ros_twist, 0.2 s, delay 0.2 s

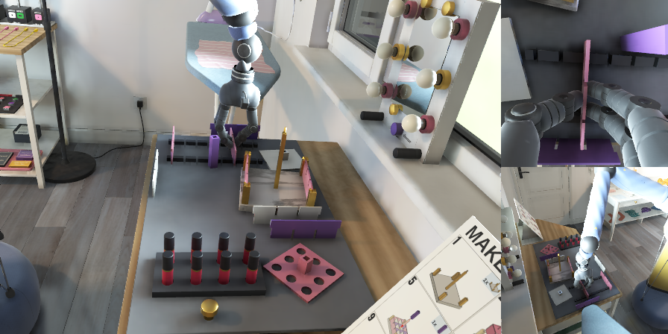R 618 -694 814, -3 3 -100, -71 70 4, 0, tips 0 -11 176, 15 9 178, -15 10 178. Base. Camera -219 -1343 1337, 71 49 -50, 61 -78 11

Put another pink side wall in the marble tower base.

twist: {linear: {x: -0.009, y: -0.070, z: 0.067}, angular: {x: 0.00, y: -0.01, z: 0.62}}
gripper: {position: 0.000}
thumb: {thumb_x: 0.000, thumb_y: 0.000, thumb_z: 0.000}
index: {index_x: 0.000, index_y: 0.000, index_z: 0.000}
middle: {middle_x: 0.000, middle_y: 0.000, middle_z: 0.000}
cmd_vel: {linear: {x: 0.000, y: 0.000}, angular: {z: 0.00}}
